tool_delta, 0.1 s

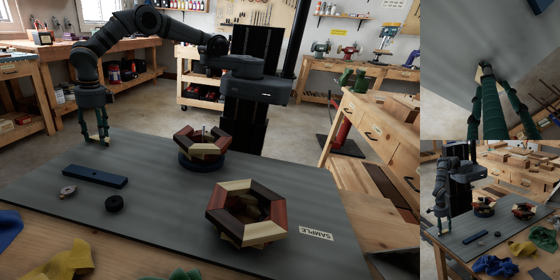R -397 423 755, 0 100 0, -31 0 -95, 65. Base. Camera 459, 4 47 88, 100 -8 0

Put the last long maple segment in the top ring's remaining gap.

R500500505500500500477
